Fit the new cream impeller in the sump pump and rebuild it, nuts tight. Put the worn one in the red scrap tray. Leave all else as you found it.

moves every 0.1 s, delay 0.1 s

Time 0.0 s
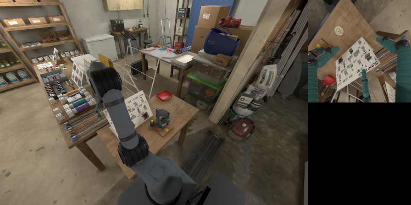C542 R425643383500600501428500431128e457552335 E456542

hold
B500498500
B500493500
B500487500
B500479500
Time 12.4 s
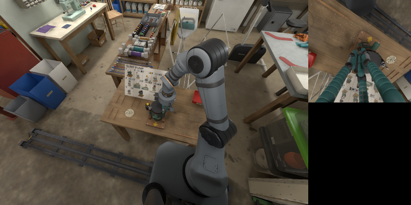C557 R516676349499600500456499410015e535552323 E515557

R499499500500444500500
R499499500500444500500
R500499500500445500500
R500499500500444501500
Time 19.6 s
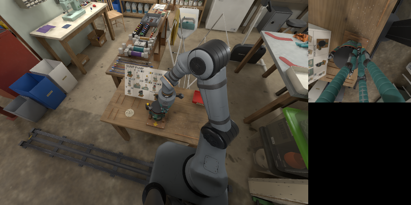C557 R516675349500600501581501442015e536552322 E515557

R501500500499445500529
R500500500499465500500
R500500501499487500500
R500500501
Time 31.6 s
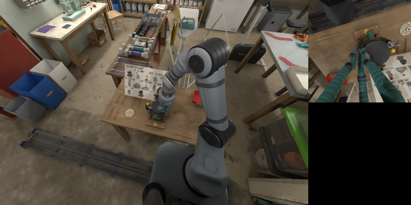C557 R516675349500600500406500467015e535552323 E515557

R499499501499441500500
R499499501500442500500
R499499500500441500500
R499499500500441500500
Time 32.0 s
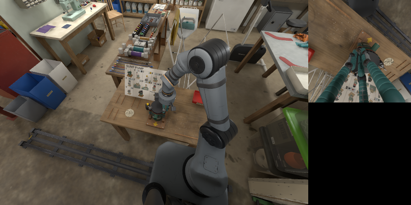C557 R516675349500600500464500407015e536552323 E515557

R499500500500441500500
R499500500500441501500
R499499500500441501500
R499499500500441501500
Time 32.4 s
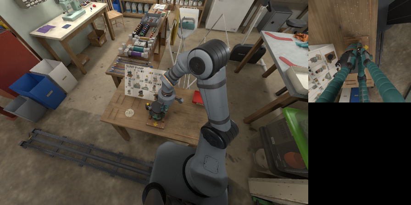C557 R516675349500600500549500413015e536553322 E515557

R499499500499441501500
R500500500499441501500
R500500500499445501529
R500500500499466501500
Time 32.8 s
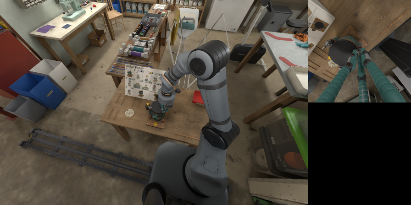C557 R516675349501600500598499482015e536553322 E515557

hold
hold
R500500500500500500500
hold
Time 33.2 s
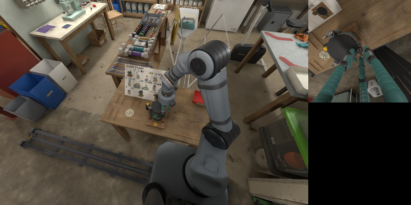C557 R515675349500600500600500501040e537553322 E515557

hold
hold
R500500499500504500500
R501500499500524500500
R501500500500546500500
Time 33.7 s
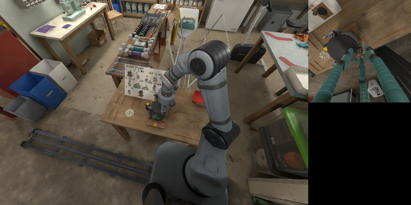C557 R515675349500600500600500500045e537553322 E515557

R501500500500557499500
R500500500500559499500
R500500500500559499500
R500500500501558500500
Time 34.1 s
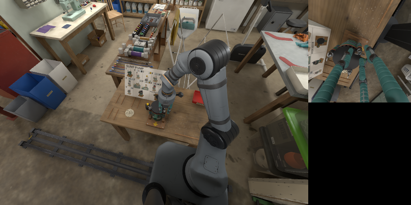C557 R516675349500600499572499430044e536553322 E515557

R500500500501559500500
R500499500500559499500e501501499
R500499500500559499500
R500500500500558500500
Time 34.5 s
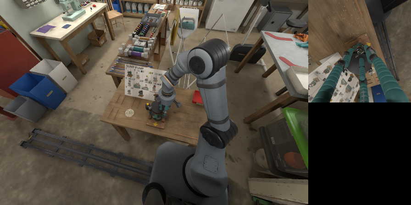C557 R516674349500600500492500400045e536552322 E515557

R500501500500559500500
R500500500500558500500
R500500500501558499500
R500500500501559499500
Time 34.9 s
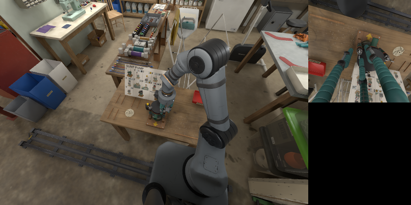C557 R516675349500600499419500441044e536552323 E515557

R499500500500558500500
R500500500500558500500
R500500500500558499500
R500500500500558499500
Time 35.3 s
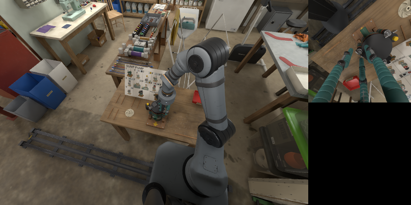C557 R516675349500600499403500525044e535552323 E515557

R500500500501559499500
R500500500501558499500
R500500500500558500500
R500500500500558500500
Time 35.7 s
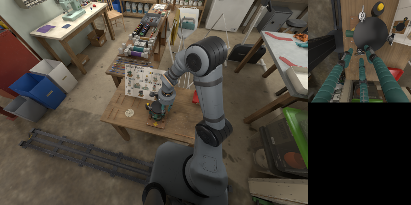C557 R516675349500600500457500590044e534551323 E515557

R501500500501558499500
R500500500501555499460
R500500499500534499460
R501500500500513500460
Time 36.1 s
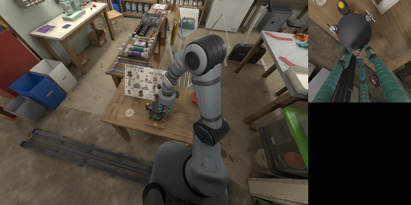C557 R516675349500600500539500592044e533550324 E515557

R501500500500502500460
hold
hold
R499500500500499500500
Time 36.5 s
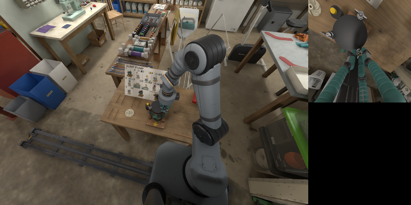C557 R516675349500600500549500587018e532550324 E515557

hold
hold
hold
hold
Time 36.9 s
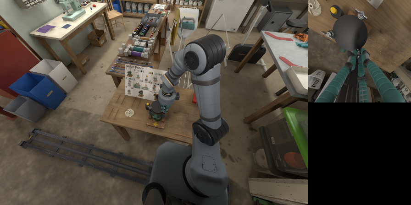C557 R516675349500600500549501587016e532550324 E515557

hold
R499499501500477500500
R499499501500454500500
R499499501500446500500
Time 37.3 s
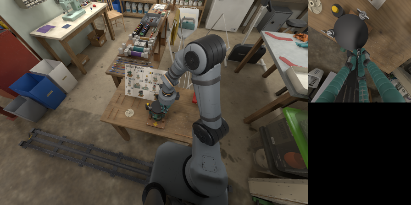C557 R516675349500600499537501593015e533550324 E515557

R499499501500445500500
R499499501500444501500
R499499501500445501500
R498498501500445501500
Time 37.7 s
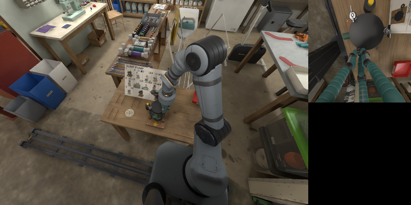C557 R516675349500600499458501591015e534551324 E515557

R498498501500444501500
R498498500500444501500
R498498500500445501500
R498498500499445501500
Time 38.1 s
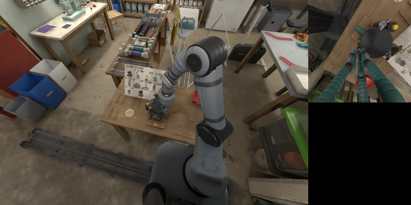C557 R516675349501600500405501532015e534551323 E515557

R499498500499445501500
R499498499499444502500
R499497499499444502500
R499497499499445501500
